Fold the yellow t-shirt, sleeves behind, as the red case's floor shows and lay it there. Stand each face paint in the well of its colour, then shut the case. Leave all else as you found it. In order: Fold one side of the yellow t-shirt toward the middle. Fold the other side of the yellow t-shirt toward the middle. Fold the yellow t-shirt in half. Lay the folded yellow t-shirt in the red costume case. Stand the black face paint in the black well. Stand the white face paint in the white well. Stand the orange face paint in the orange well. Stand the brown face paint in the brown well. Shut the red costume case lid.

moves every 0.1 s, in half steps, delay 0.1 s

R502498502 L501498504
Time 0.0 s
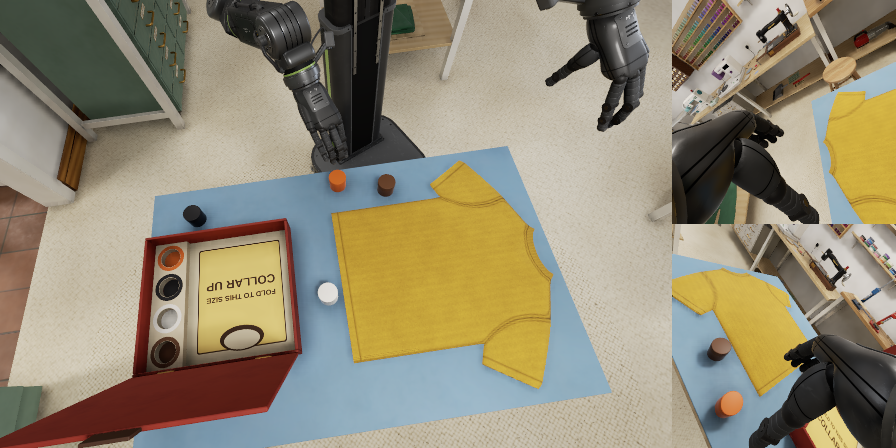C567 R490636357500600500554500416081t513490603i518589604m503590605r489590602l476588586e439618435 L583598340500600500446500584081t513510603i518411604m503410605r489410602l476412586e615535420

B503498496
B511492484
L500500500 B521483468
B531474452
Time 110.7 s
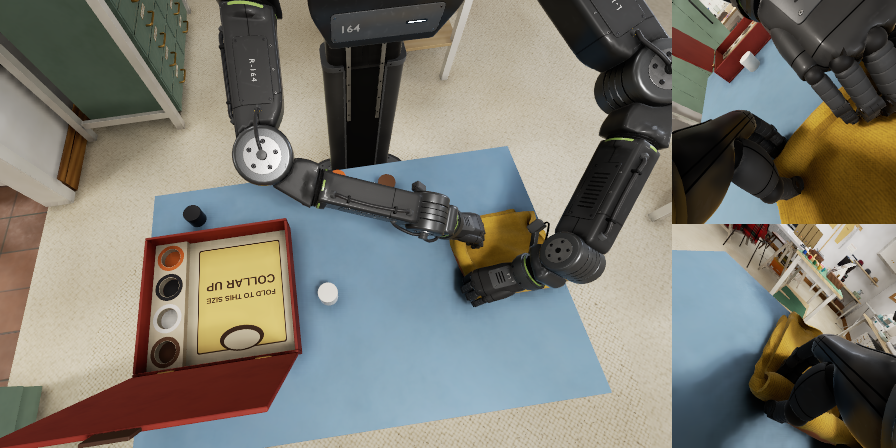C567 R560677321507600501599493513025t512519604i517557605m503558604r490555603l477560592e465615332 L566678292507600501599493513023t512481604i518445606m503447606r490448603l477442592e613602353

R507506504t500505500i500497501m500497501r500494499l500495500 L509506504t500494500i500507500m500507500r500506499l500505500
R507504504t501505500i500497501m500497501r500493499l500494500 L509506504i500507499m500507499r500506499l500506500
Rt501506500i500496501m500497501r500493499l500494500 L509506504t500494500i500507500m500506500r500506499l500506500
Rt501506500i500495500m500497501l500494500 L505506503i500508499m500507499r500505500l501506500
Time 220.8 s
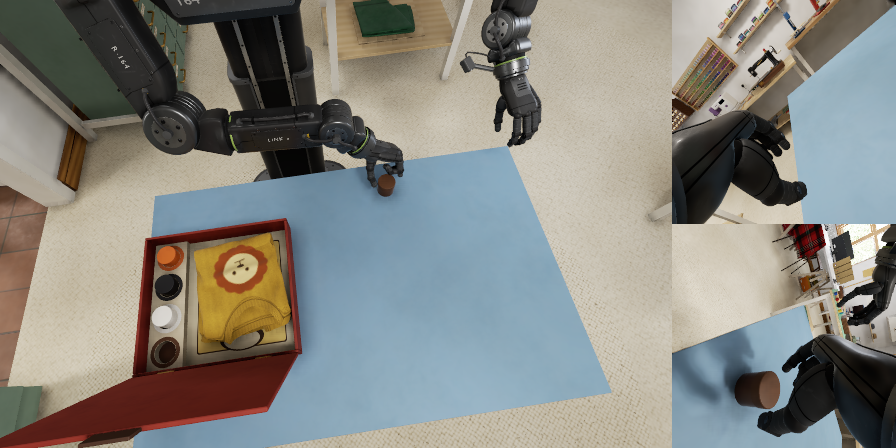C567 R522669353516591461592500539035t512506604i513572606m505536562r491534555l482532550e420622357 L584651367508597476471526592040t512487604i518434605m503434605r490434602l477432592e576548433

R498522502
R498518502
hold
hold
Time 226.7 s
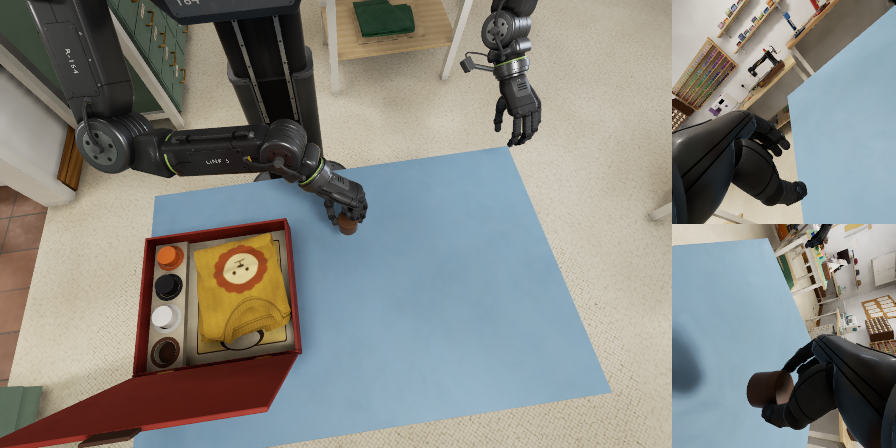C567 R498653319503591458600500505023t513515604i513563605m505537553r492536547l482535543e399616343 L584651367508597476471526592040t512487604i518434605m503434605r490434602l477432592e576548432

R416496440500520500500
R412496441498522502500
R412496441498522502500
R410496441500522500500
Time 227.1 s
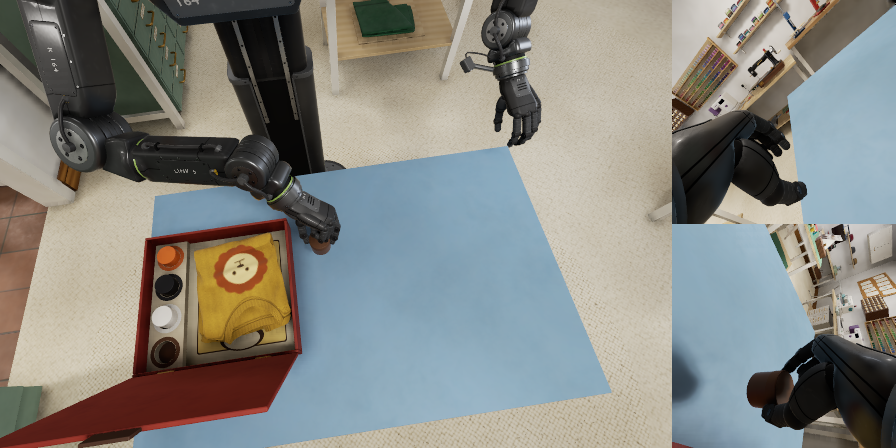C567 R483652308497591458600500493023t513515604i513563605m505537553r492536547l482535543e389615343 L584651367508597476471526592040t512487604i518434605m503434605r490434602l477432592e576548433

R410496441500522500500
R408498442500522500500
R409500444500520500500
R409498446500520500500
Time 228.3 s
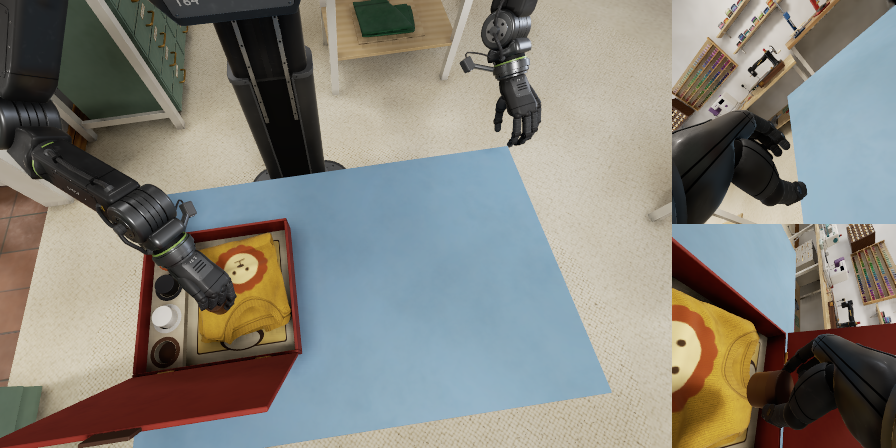C567 R437652280482591462590500457023t513515604i513563605m505537553r492536547l482535543e361606347 L584651367508597476471526592040t512487604i518434605m503434605r490434602l477432592e576548433

R423502457500518500500
R427502458500518502500
R429502459498516502500
R433506460498514500500
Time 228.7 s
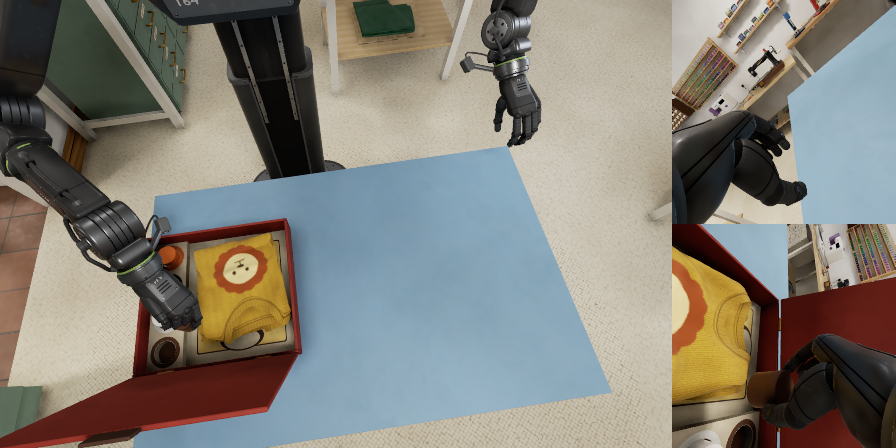C567 R423653272478591464585500448023t513515604i513563605m505537553r492536547l482535543e357603348 L584651367508597476471526592040t512487604i518434605m503434605r490434602l477432592e576548433

R435512460498512500500
R442518464500510500500
R454526468500510500500
R466534477
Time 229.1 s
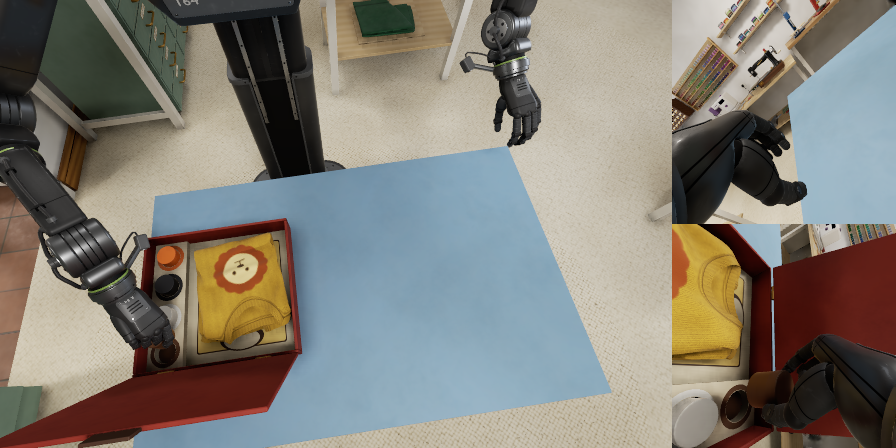C567 R413654266476591465581500442023t513515604i513563605m505537553r492536547l482535543e355601348 L584651367508597476471526592040t512487604i518434605m503434605r490434602l477432592e576548433

R479540485
R487546493
R493546496
R496532499
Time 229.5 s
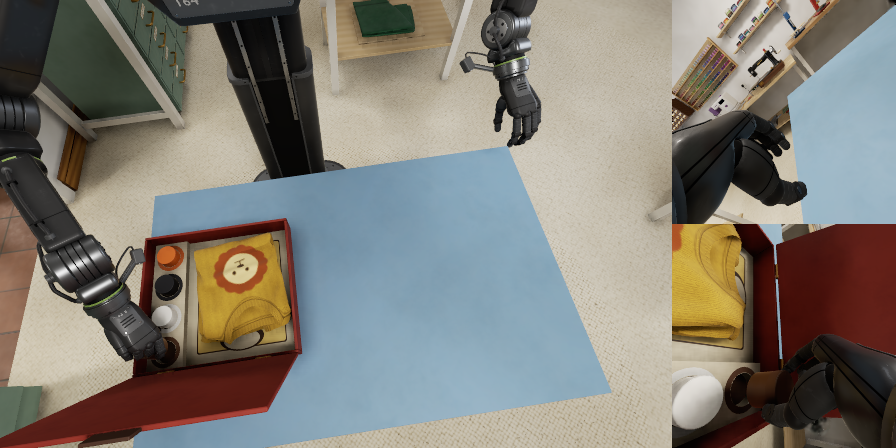C567 R407662262474591466579500439023t513515604i513563605m505537553r492536547l482535543e357602348 L584651367508597476471526592040t512487604i518434605m503434605r490434602l477432592e576548433

R498516502
hold
hold
hold
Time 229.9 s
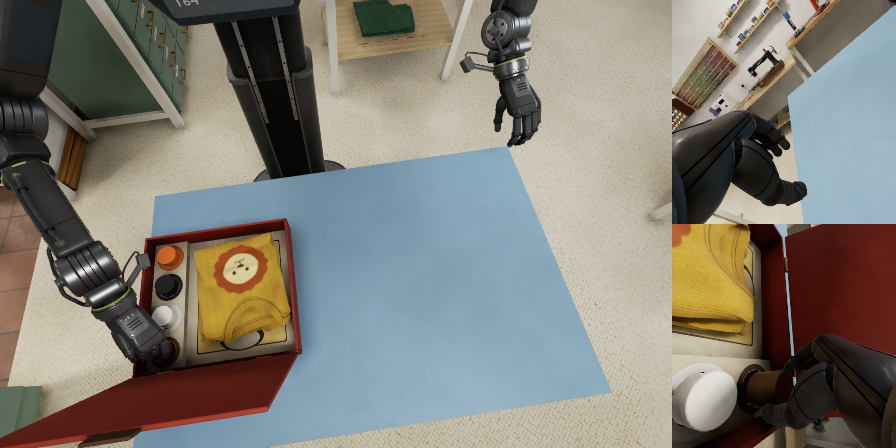C567 R407666261474591466579500439023t513515604i513563605m505537553r492536547l482535543e358604348 L584651367508597476471526592040t512487604i518434605m503434605r490434602l477432592e576548433

hold
hold
R500498500
hold
R500498502
hold
hold
R500498502
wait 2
R500502500
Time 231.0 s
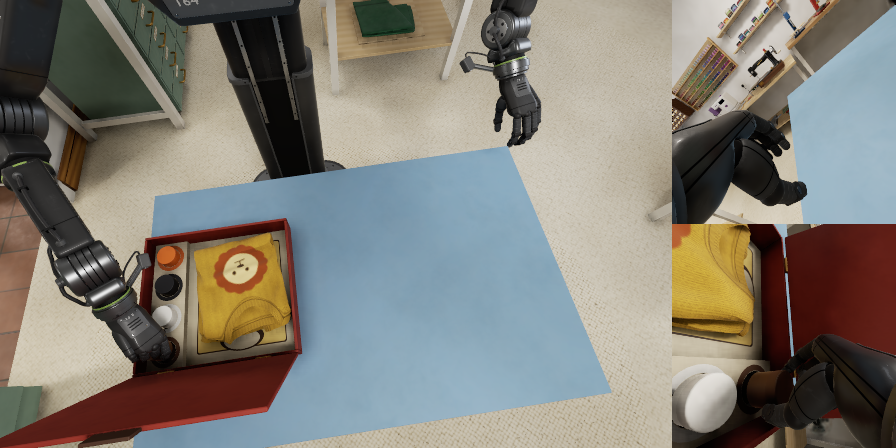C567 R407666261474591466579500439023t513515604i513563605m505537553r492536547l482535543e359604348 L584651367508597476471526592040t512487604i518434605m503434605r490434602l477432592e576548433

R500504500
R500504500
R500504502
R500506502
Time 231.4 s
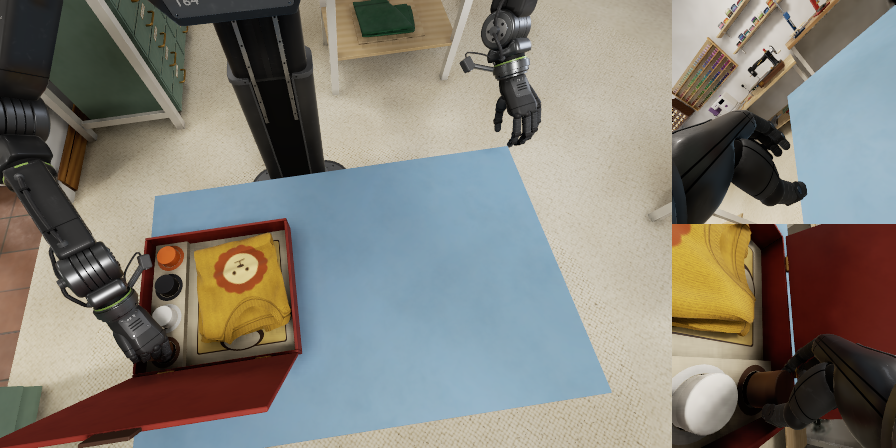C567 R407667261474591466579500439023t513515604i513563605m505537553r492536547l482535543e359604347 L584651367508597476471526592040t512487604i518434605m503434605r490434602l477432592e576548433

R500508502
R498508502
R498508502
R498508502
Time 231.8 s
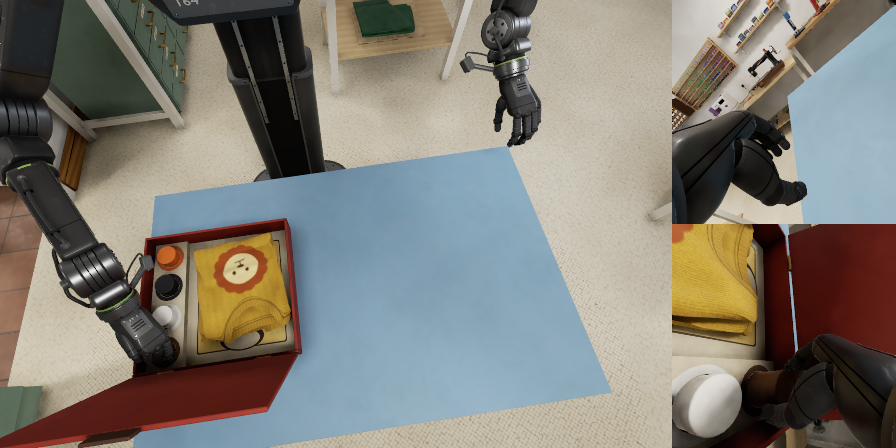C567 R407668261474591466579500439023t513515604i513563605m505537553r492536547l482535543e360604347 L584651367508597476471526592040t512487604i518434605m503434605r490434602l477432592e576548433

R500510502
R500510502
R497512504
R498492502
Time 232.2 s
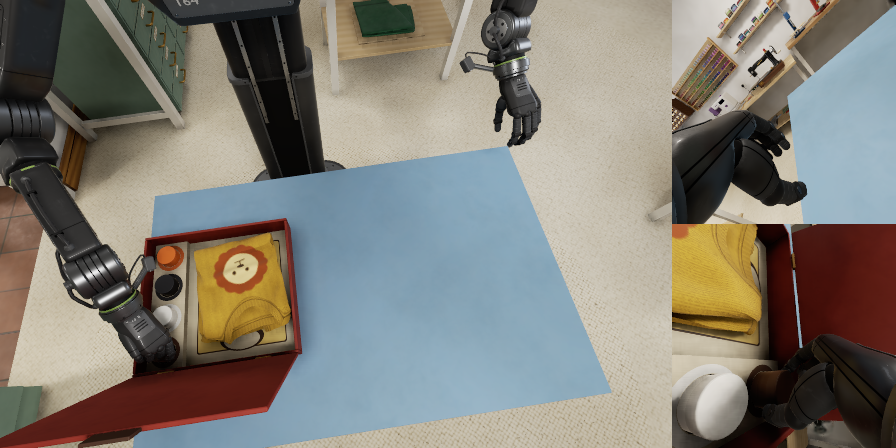C567 R408670261474591466579500439023t512515604i513563605m505537553r492536547l482535543e360605347 L584651367508597476471526592040t512487604i518434605m503434605r490434602l477432592e576548433

hold
hold
hold
hold
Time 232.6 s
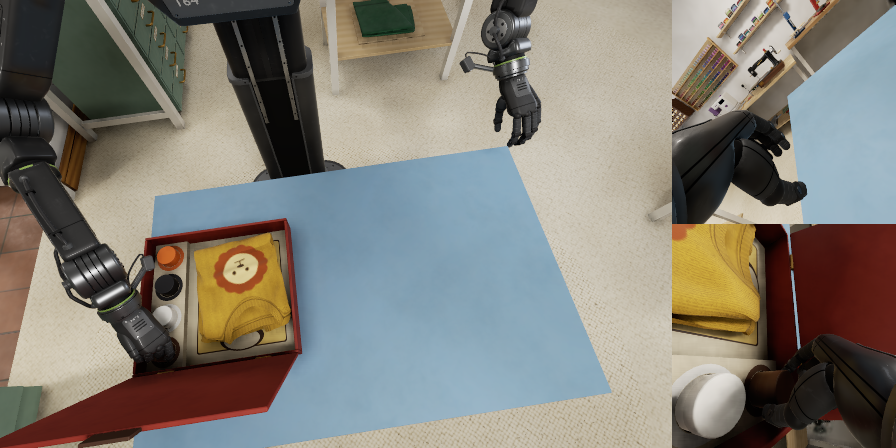C567 R407669261474591466579500439023t512515604i513563605m505537553r492536547l482535543e360605348 L584651367508597476471526592040t512487604i518434605m503434605r490434602l477432592e576548433

hold
R498500502
R498502502
R498504502
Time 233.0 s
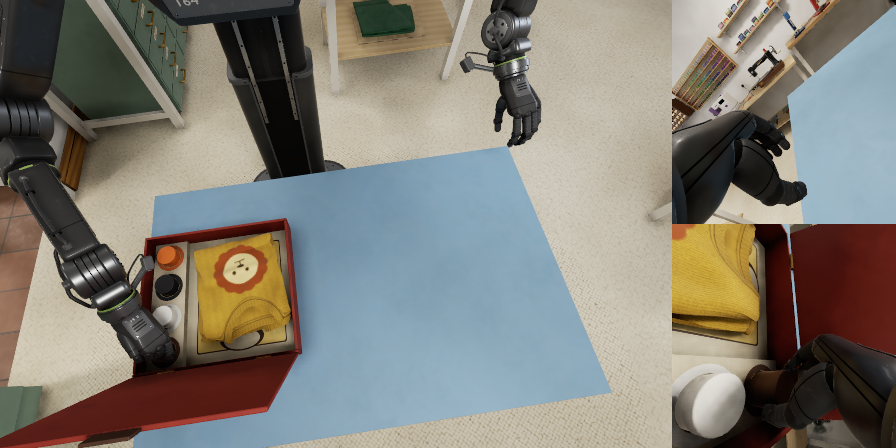C567 R407669261474591466579500439023t512515604i513563605m505537553r492536547l482535543e360605347 L584651367508597476471526592040t512487604i518434605m503434605r490434602l477432592e576548433

R500506502
R500508502
R500508502500498502500
R500508502
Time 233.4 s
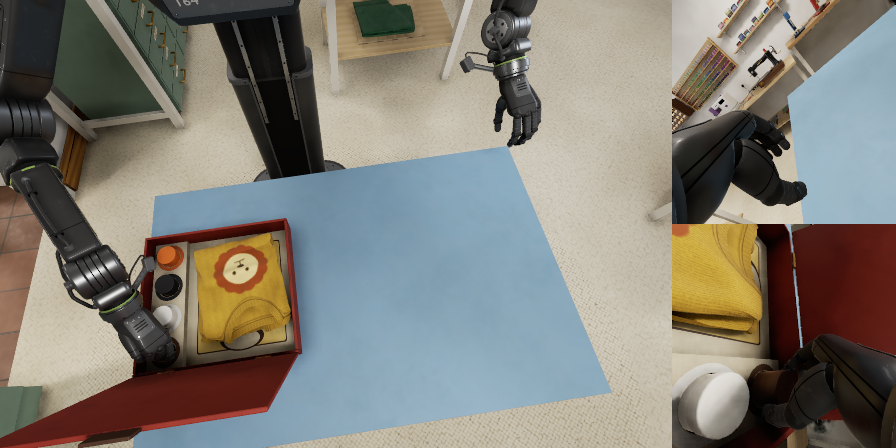C567 R407670261474591466579500439023t512515604i513563605m505537553r492536547l482535543e361605347 L584651367508597476471526592040t512487604i518434605m503434605r490434602l477432592e576548433

R500506502
R500506502
R498508502
R498508502
